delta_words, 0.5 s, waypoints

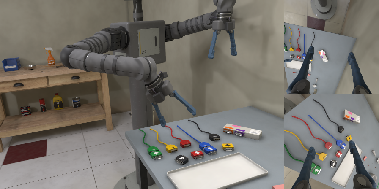R 122 372 884, 51 85 11, 83 -46 -33, 124. L 382 171 1161, 0 100 0, 93 0 37, 124. Camera 492, -2 29 96, 100 6 0

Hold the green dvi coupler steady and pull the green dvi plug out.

R left 67 down 21 near 59 tipnear 25 ccw 22 tipleft 19 L right 0
